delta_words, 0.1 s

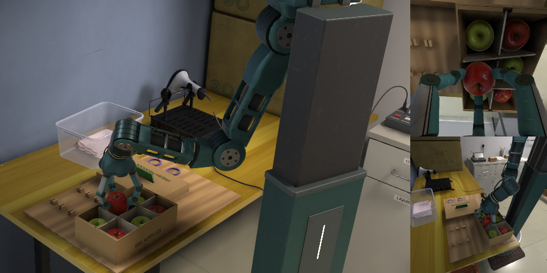R -169 867 1355, 0 100 0, 43 0 -90, 55, tips 0 -35 152, 31 18 152, -31 18 152. Base. Camera 1714, 4 44 90, 100 -9 0

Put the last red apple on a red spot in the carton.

R down 5 tipaway 0 close 14t500500500i499499500m501499500 B500500500
